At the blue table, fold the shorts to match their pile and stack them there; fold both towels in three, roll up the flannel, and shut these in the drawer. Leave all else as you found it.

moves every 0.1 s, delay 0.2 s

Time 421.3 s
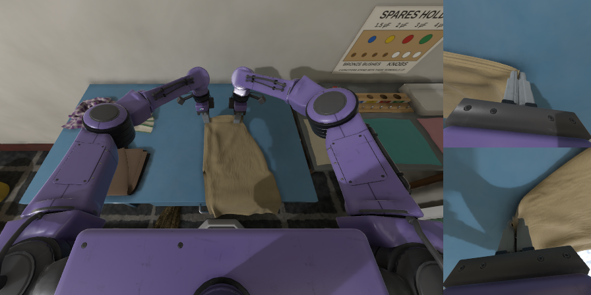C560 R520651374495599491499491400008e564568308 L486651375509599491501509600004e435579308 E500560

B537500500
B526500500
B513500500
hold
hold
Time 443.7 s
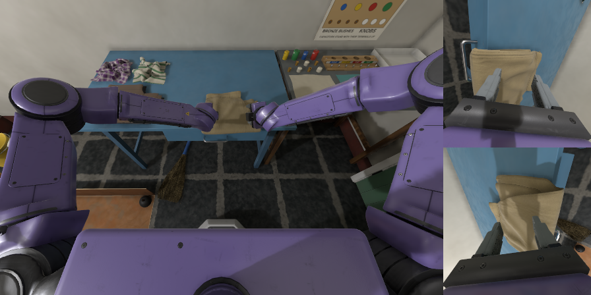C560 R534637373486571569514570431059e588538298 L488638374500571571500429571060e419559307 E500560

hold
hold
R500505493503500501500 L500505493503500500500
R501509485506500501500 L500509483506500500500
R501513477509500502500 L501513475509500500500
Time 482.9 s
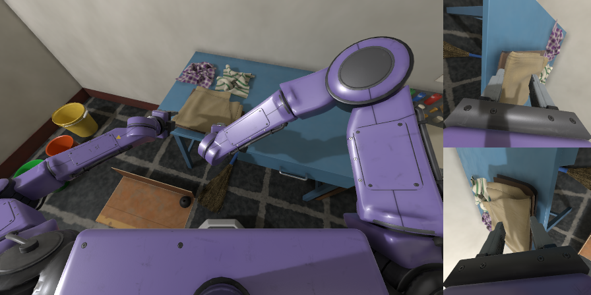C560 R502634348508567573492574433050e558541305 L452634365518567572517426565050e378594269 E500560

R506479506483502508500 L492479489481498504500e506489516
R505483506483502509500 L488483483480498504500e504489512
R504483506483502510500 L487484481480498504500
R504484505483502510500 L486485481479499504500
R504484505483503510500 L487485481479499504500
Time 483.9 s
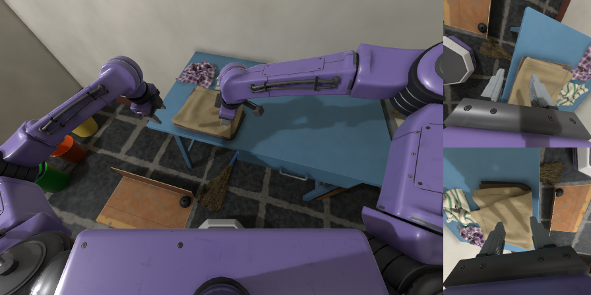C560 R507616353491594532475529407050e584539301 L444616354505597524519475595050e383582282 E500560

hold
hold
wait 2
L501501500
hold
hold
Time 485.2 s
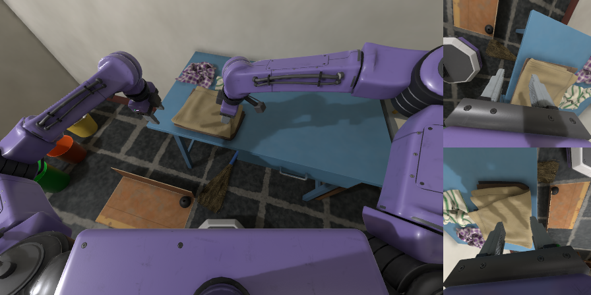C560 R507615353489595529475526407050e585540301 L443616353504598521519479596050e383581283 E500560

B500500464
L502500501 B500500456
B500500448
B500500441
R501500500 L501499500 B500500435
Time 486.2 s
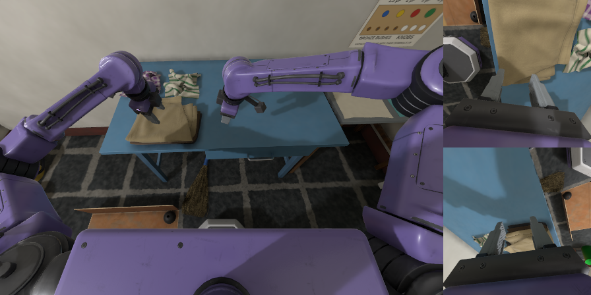C560 R508615353490595529474526407050e583540303 L444616353504598521519479596050e382581281 E500560

R501500500 B500500410
B500500408
B500500407
B500500408
B500500409
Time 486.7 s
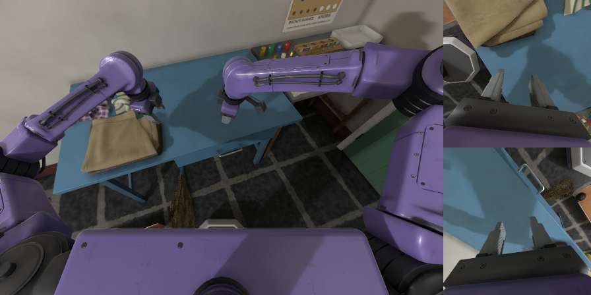C560 R508615353490595529474526407050e583540303 L444616353504598521519479596050e382581280 E500560

B500500410
B500500412
B500500415
B500500419
B500500424
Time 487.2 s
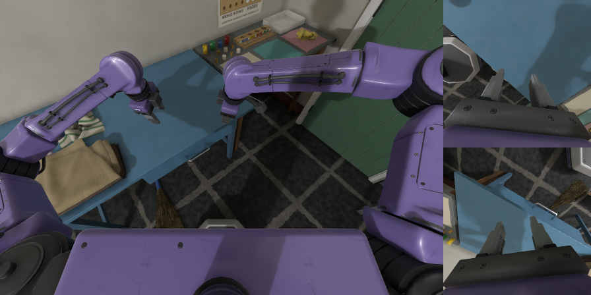C560 R508615353489595529474526407050e583540303 L444616353504598521519479596050e382581281 E500560

B500500429
B500500435
B500500441
L499500499 B500500448
R499500500 B500500455
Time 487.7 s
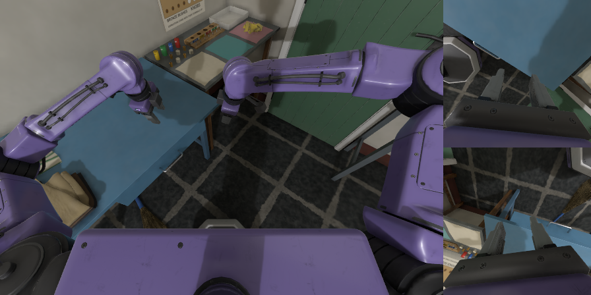C560 R508615353489595529474526407050e584540302 L444616353504598521519479596050e382581282 E500560

B500500463
B500500471
R499500499 L499499500 B500500480
B500500488
R498500499500499500500 L498499499 B501500497
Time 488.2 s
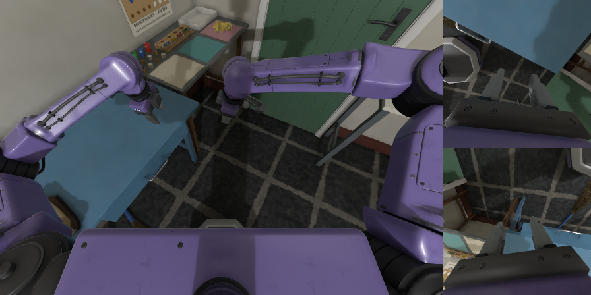C560 R508615353489595529474526407050e585540301 L444616353504598521519479596050e383581284 E500560

L498500499 B506500507
B515500519
R499500502 B525501531
L499502503 B533501542
B541502552
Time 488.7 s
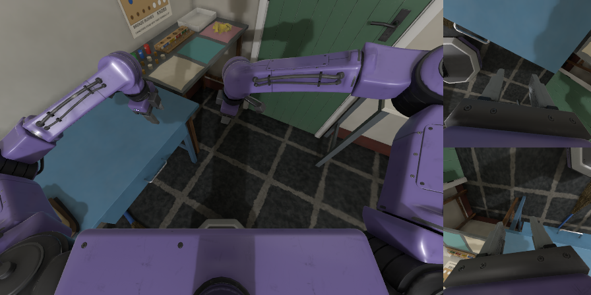C560 R507615353489595530474526407050e586540300 L443615354504598521518478596050e383581285 E500560

R498501501e500503502 L498501501 B549503560
Le501504500 B556503569
L498501500499499500500 B561504574
B565505580
R499500501 B568506586
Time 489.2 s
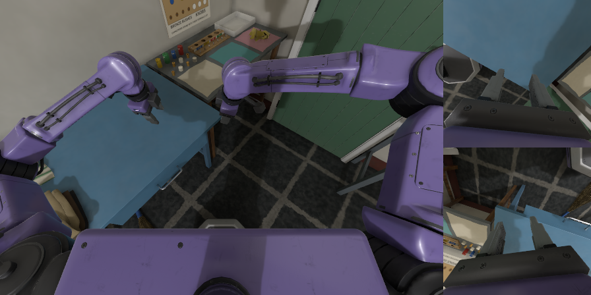C560 R507616353489595529475526407050e587541297 L443616353504598521518479596050e384581284 E500560

B570506586
B571506586
B570506585
B568506584
B565505580
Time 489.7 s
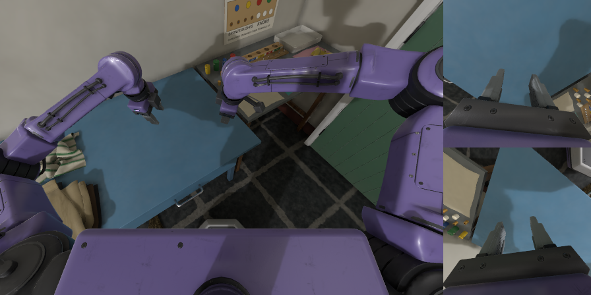C560 R507616353489595529475526407050e588541295 L443616353503598520518480596050e385582284 E500560

B561505573
B555504567
B549503560
B541503549
R501499498 B533502540
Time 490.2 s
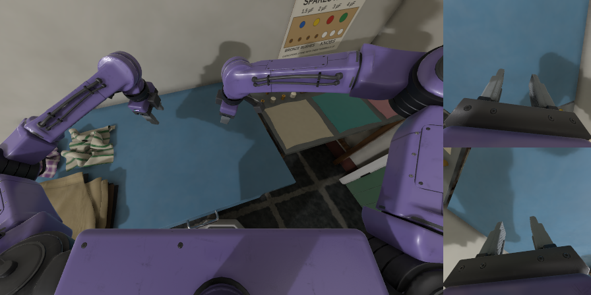C560 R507616353489595529475526407050e587541297 L443616353504598520518480596050e385582283 E500560

L501499499 B524502529
B516501517
R502499498 B507501509
L502498499501501500500 B501501510
R502499498 B499501521
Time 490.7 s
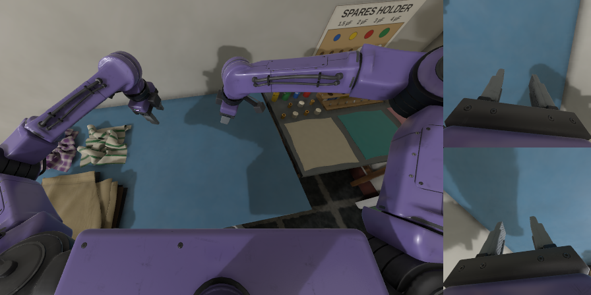C560 R507616353489595529475526407050e586541300 L443616353504598520518480596050e384582283 E500560

L500499498 B499501537
R497499500 B500501551
B500501562
L498500500 B500501570
R499500500 L499499499500499500500 B500501576
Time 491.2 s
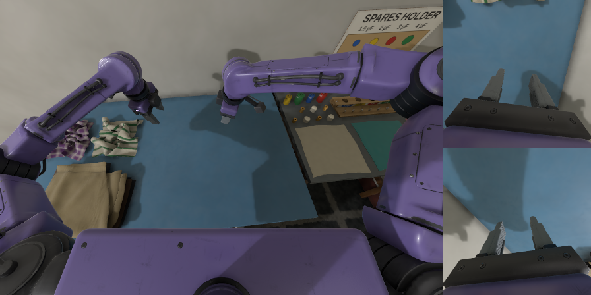C560 R507616353489595529475526407050e588541299 L443616353504598521518479596050e385582286 E500560

B500501581
B500501584
B499501583
B499501581
B499501576
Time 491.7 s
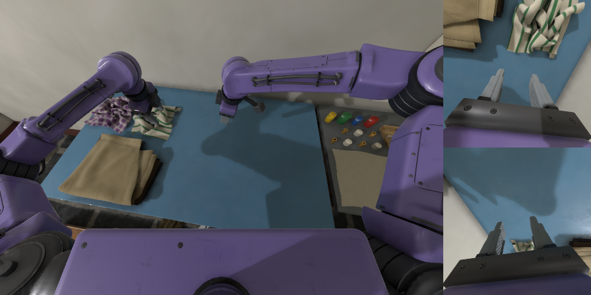C560 R507616353489595529475526407050e588541299 L443616353504598521518479596050e385582287 E500560

B499501568
B499501557
B499501546
R502500500 B499501534
L502500500 B499501520
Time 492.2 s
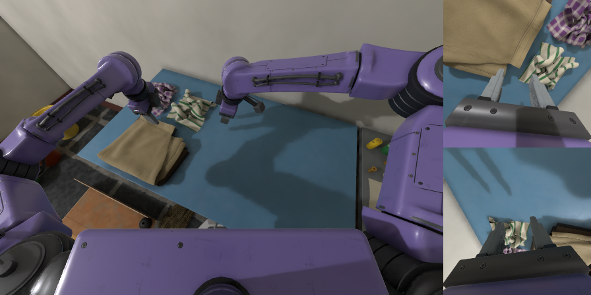C560 R507616353489595529475526407050e587541300 L443616353504598521518479596050e385582285 E500560

hold
R502500499 L503500501500501500500
R502500500
hold
hold
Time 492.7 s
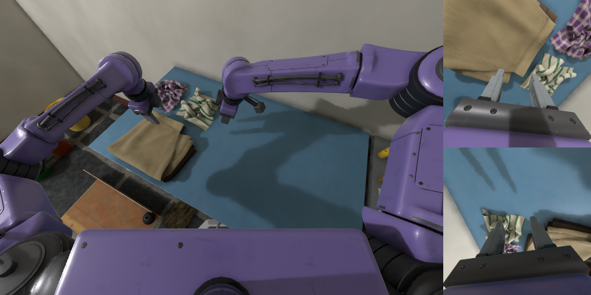C560 R507616353489595529475526407050e585541301 L443616353504598521518479596050e383582284 E500560

hold
R491507505498504500500 L502507515499500500500 B500500500
R483514511496507501500 L504513530497501500500
R476520516494510501500 L506520542496502500500
R474522519494511501497 L505521546495502500497e531512528
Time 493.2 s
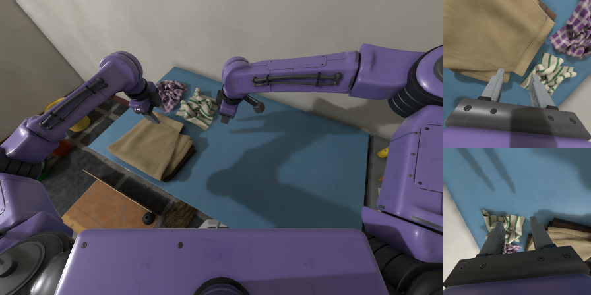C560 R506616354490595529473525407050e585541302 L444617356504598520518479596050e384582285 E500560

R473521518494511501500 L506521546496502499500
R473520516495511501500 L506520545496501499500
R474520516495510502500 L506520545497501500500
R474520516495510502500e464525508 L506520546497501500496e544503527
R474521517495511502500e464528506 L506521546497501500500e550501527
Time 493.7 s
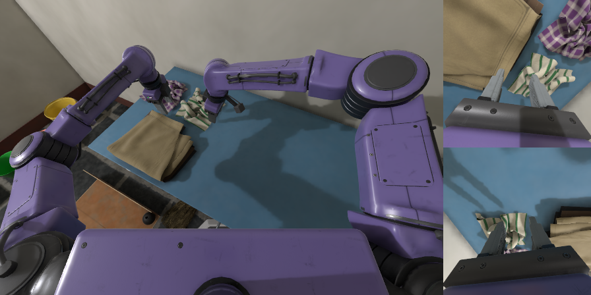C560 R495625361492597521458516411047e570547307 L446626374505599512521487597050e397586296 E500560

R475521516495510501500 L506521543497501500500e553498525
R480523512496507501500 L504523530498501500500e543499519
R487525508497504500500 L503525516499501500500
R492527504498501500500 L501527506
R493528503 L501528502500500501500
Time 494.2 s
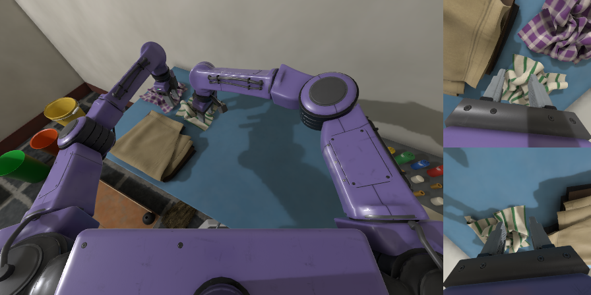C560 R485635367493599514446508416047e554558310 L448635391506600506522492597046e418585307 E500560

R493528503499500500500 L501529502499500501500
R494528504498500500500 L501529502
R494528504 L501528502499500500500
R494527503498500500500 L501526501499500500500
R496519502 L501518500
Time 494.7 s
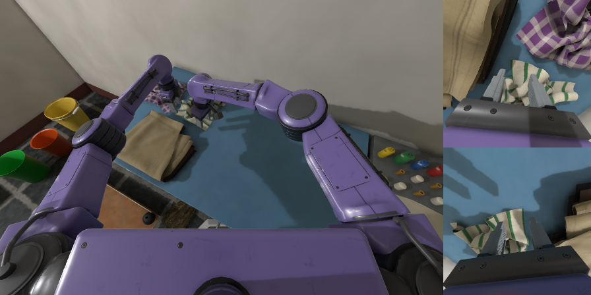C560 R482647369494599511445506416047e546568309 L449647392505600505523494597046e424588308 E500560

L500510500
R500502500
hold
hold
hold
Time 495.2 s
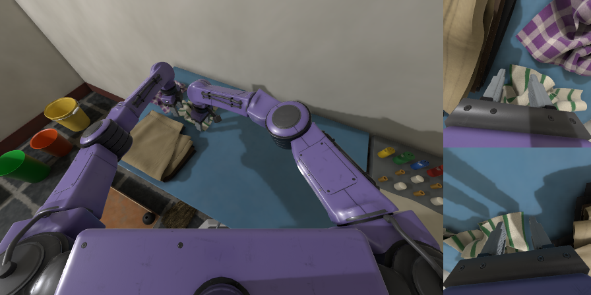C560 R481653370494599510445505416047e541574308 L449653392505600504523495597046e427590309 E500560

hold
hold
L500499500
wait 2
R500504501499500499500 L500504500
R500508501499500498500 L500508500500500501500
R500512501499500497500 L500512500
R500511501499501497500 L500511500
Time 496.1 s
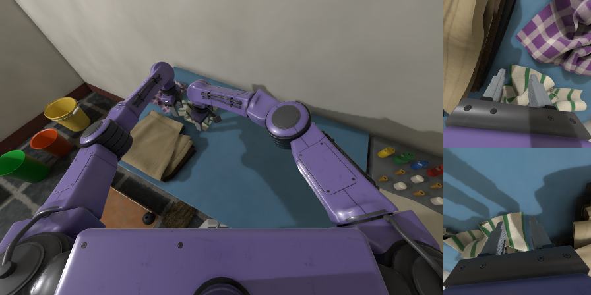C560 R480653370494599510445505416047e541574308 L449653393505600504523495597046e427589309 E500560

R500508500 L500508500
hold
hold
hold
hold
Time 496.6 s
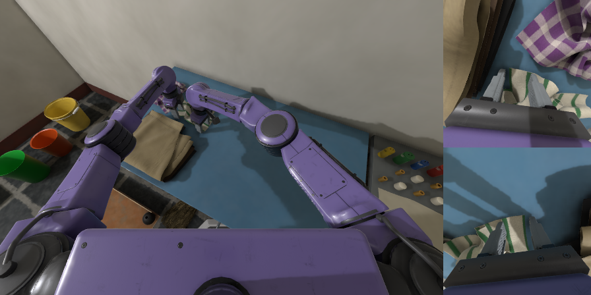C560 R481657370497600508445505417047e536579306 L449657393504600504523495597046e430590309 E500560

R500501500 L501501500
R500502500 L501502500
R500503500 L501503500
R500503500 L500503500
R500503500 L500503500
R500503500500500500492 L500503500500500500493
R501503501 L500503501
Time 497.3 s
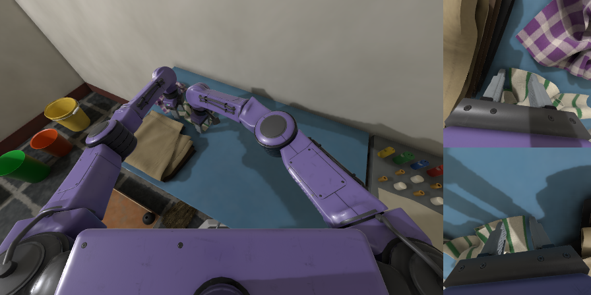C560 R480658370497600508445505417047e535580305 L449658393504600504523495597046e430591309 E500560

R501503503500499499490 L500503503500500500487
R502502505 L501503505
R503503506500500499490 L501503506500500500490
R503503506500500500490 L502503506500500500490
R502503505501500500495 L502503506500500500494
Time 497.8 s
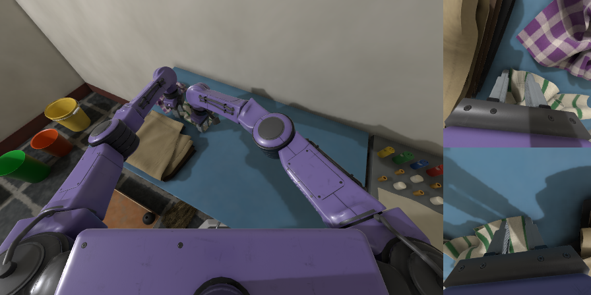C560 R481658371497600508445505416033e534581305 L449658394504600504523495597034e432590310 E500560

R503502506501500500500 L502503506
R502503506501500500492 L502503505500500500493
R503503507
R500503504500500500503
hold
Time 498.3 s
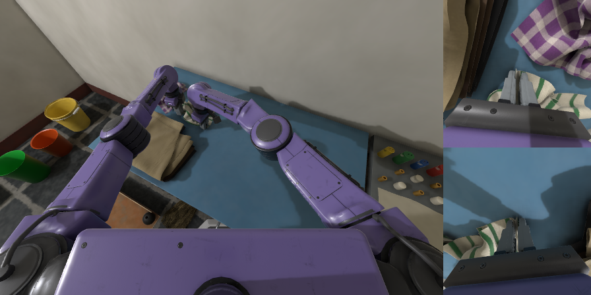C560 R482658373497600508445505417010e533582305 L450658395504600504523495597011e441587311 E500560

R500503502
hold
L500503501500500500503
hold
hold
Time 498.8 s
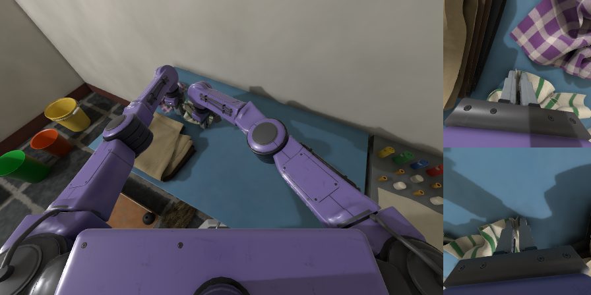C560 R482658374498600508445506417013e531583304 L450658395504600505523495597011e442586311 E500560

L500502500499500500497
hold
hold
hold
R500503501500500500493 L499503500500500499495
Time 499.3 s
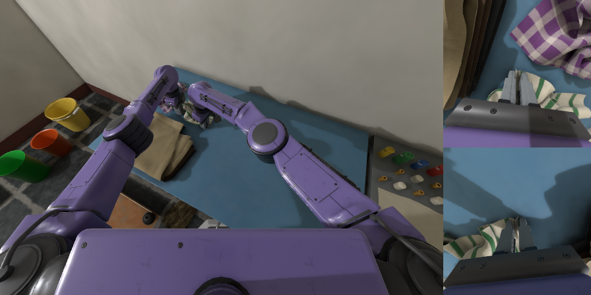C560 R482658373498600508445506417013e531583303 L450658395503600505523495597011e443586311 E500560

R500503501500500500493 Le500501500
R499503500500500500505 L500503501500500500504
R499503500
hold
R500503501500500500497
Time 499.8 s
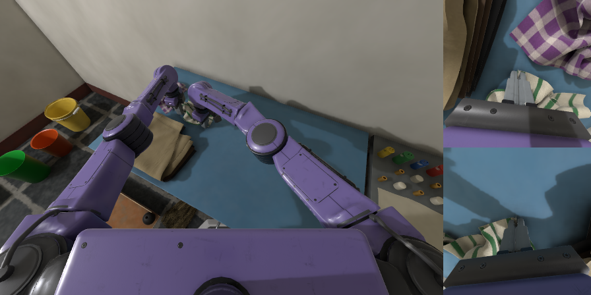C560 R482658374498600508445506417007e531583303 L450658395504600505523495597006e443586311 E500560

L500503500499500499495
hold
hold
hold
hold
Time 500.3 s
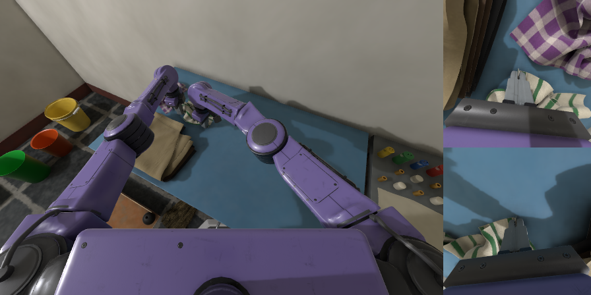C560 R482658374498600509445506417003e531583303 L450658395504600505522495597003e443586311 E500560

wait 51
R501495502499496500500 L499495500500503500500e474509498
R503487504500492500500 L498488497500506500500
R504480506500489500500 L496480494501509499500
R504477505500489500500 L496476491501509499500
R505476504500489499500 L497475490501509499500
R506475504500490499500 L498475491500509499500
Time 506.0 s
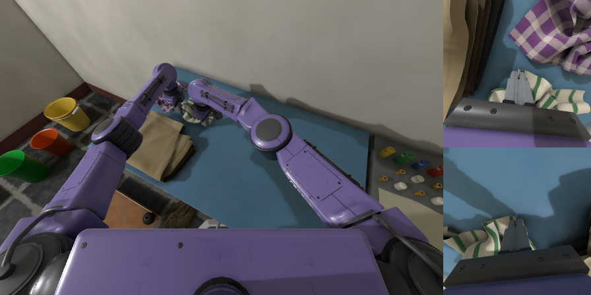C560 R483654374498600508451506413003e534580304 L450655394504600504528495596003e433589309 E500560

R510470502500491499500 L502470492501505499500
R514464499501494498500 L506464492501501500500
R518458496501496498500 L511458492502498500500e483490496
R519456494502497498500 L513455491502497501500e489490498
R519455495501497498500 L513455491502497500500
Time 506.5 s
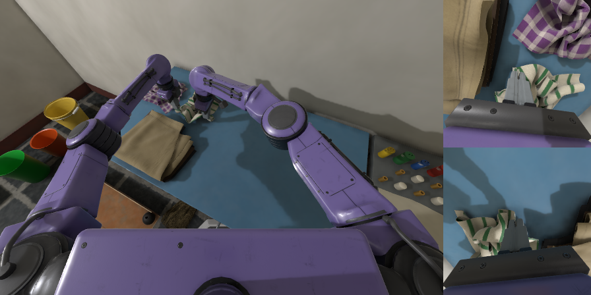C560 R485644376498600508463507407003e540571307 L449644391506600506537492593003e420587307 E500560

R518456495501496497500e524470501 L512456492502496500500
R517456496501497497500e523473498 L511456492502496500500
R517456495501497497500 L511457492502496500500
R518456495502497498500 L512456492503497500500
R519457494501496498500 L513457490503497500500
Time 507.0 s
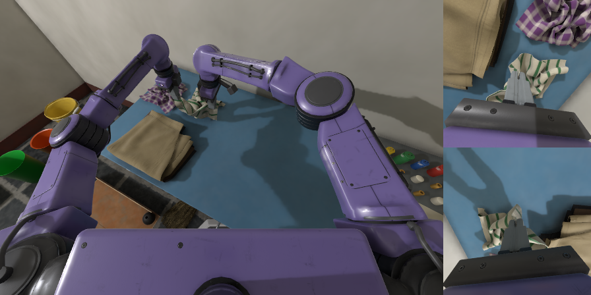C560 R494624374501599511469511406003e552556309 L454624387505599510532489594003e415582307 E500560

R519460488501495498500 L514460482502496500500e493484499
R520464482501494499500e530475493 L516464473501494500500e490486497
R520467476501494499500 L517467467500493500500e486486494
R521468474501493500500 L517468464500493500500e486483495
R521468474500493500500 L518468464500493500500
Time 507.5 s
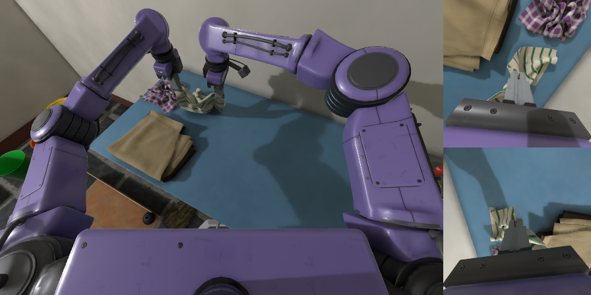C560 R501607370503599514475514404003e562544307 L460606381504599514526486595003e412575306 E500560

R521468475500493500500 L517468464500493500500
R521469475500493499500 L517469464500493500500
R521469474501493499500 L517469464500493500500
R521468474501493500500 L518468463501493500500e496475495
R521468474500493500500e529487482 L518468463501493499500
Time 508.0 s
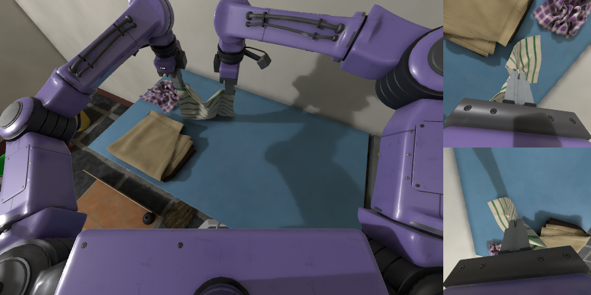C560 R510593359502599515485515402003e577535301 L467593366502599516516484597003e407566304 E500560

R521468474500493500500e527489482 L518468463501493499500
R520471476500494499500e524491482 L517470466500494500500
R513479483 L512479476500496500500
R507489491
R501498497499499500500 L502497497
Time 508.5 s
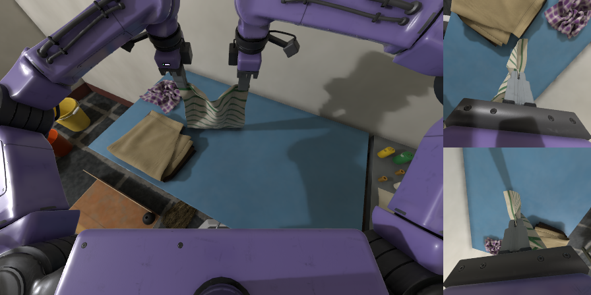C560 R519579348500599517495517402003e589529293 L474579351501598518506482598003e405555302 E500560

R499501501
hold
hold
R501499499 L500499499500499500500
hold
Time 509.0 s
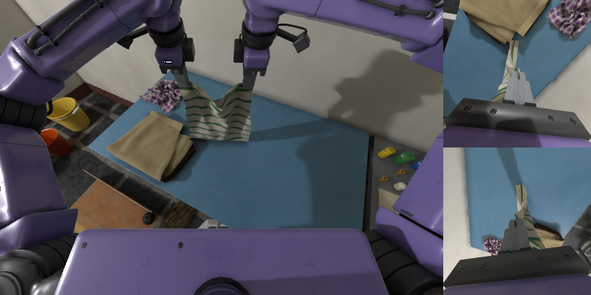C560 R521577346500599517497517401003e591528291 L476577347501599517505483598003e406552301 E500560

hold
hold
hold
L501500500
hold
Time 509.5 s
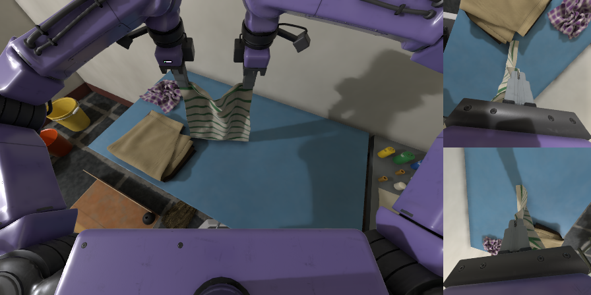C560 R521577346500599517497517401003e591528291 L476576348501599517504483598003e406552301 E500560

R500500500
hold
hold
hold
hold
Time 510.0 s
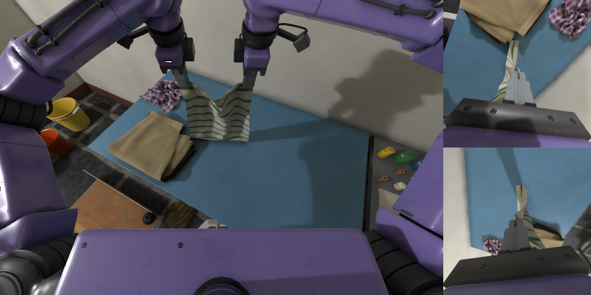C560 R521577346500599517497517401003e591528291 L476576348501599517504483598003e406552301 E500560

hold
hold
hold
hold
hold
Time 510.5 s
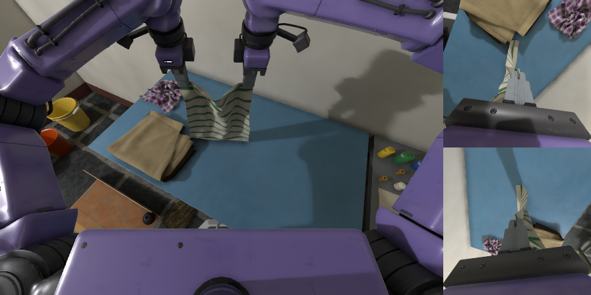C560 R521577346500599517497517401003e591528291 L476576348501599517504483598003e406552301 E500560

hold
hold
R505490504502500500500 L499490503501500500500
R510481508503499500500 L499481507503499500500
R515472512505499500500 L499472509504499500500
R516471512505499500500 L499471510505498500500
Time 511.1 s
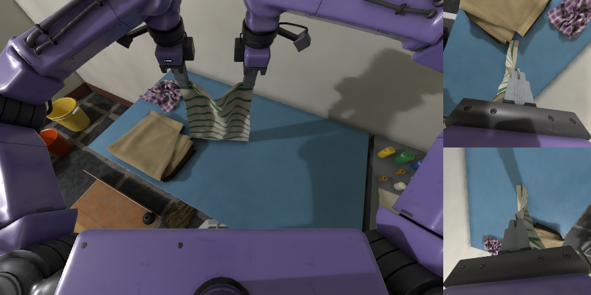C560 R522575346500598518497518402003e591528291 L476575348501598518504482598003e406552301 E500560

R517471512505499499500 L499471510505498500500
R515471512504499499500e503497496 L498472511505498500500e508489500
R515471513504499499500 L498472511504498500500
R514473512504499500500 L498473510504499499500
R511481509 L500481507503499500500
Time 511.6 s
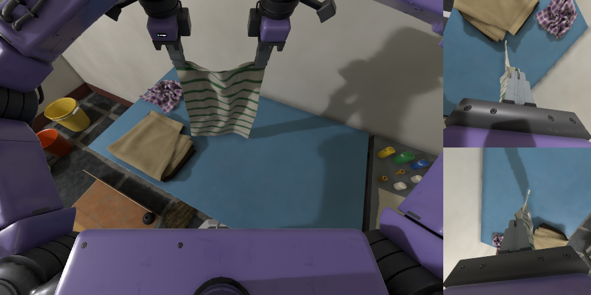C560 R528563352500597524498524403003e593525288 L475563353500597524501476597003e409545300 E500560

R506490504502499500500 L500490503
hold
hold
hold
L500500500
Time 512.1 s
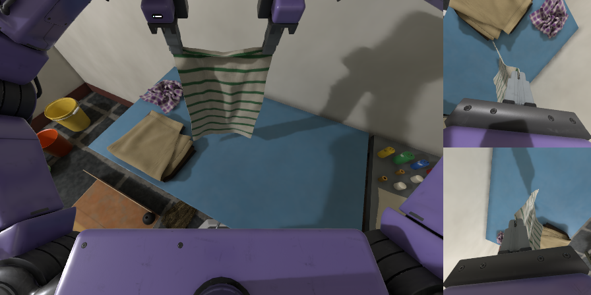C560 R531557354500596527500527404003e593525287 L475557355500596527500473596003e411542300 E500560

hold
B499500500
B492500500
B478500500
B462500500
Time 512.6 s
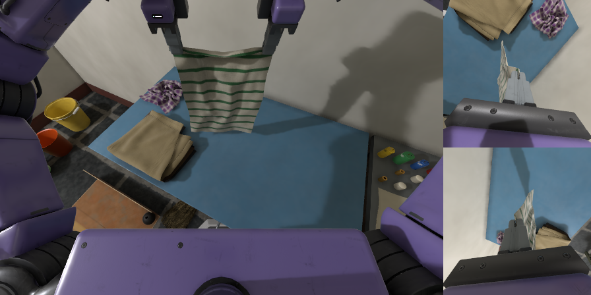C560 R531557354500596527500527404003e593525287 L475557355500596527500473596003e411542300 E500560

B449500500
B440500500
B435500500
B434500501
B438500501
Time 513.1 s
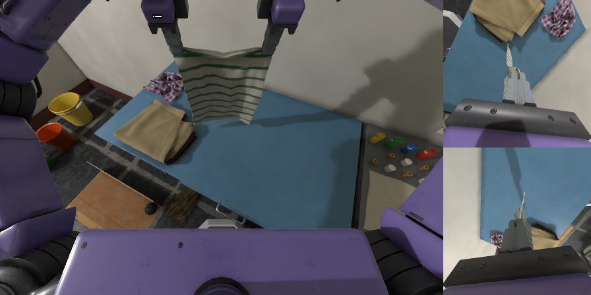C560 R531557354500596527500527404003e593525290 L475557355500596527500473596003e411542304 E500560

B445500500
B457500500
B470500500
hold
B496500493
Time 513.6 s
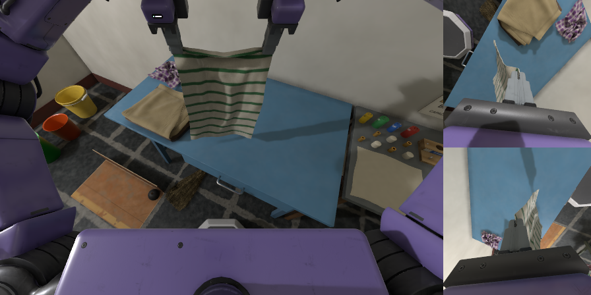C560 R531557355500596528500528404003e594525290 L475557355500596528500472596003e411542303 E500560

B501500480
R501502503 L501502503 B500500462
B501500447
R505498496 L505497496 B500500434
B500500426
